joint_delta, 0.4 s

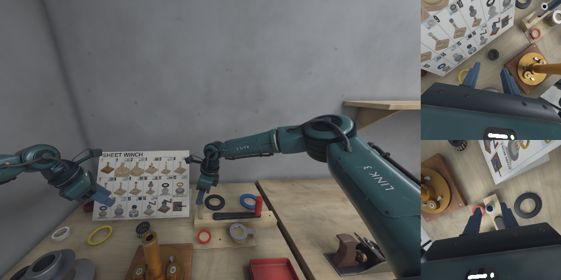R joints 112 27 -126 82 -58 55 -24, 558 -125 145, 11 24 -96, 90 -43 0, 42. L joints 108 44 -111 82 -59 59 -34, 575 183 207, 21 -45 -87, -90 -44 1, 46. Torso joints 431. Base. Head -18 19. Camera 118 -28 541, 90 -28 -33, -30 -95 0

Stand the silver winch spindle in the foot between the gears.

R455503513505455476520500 L499501500501499498500500 T501 B500500500
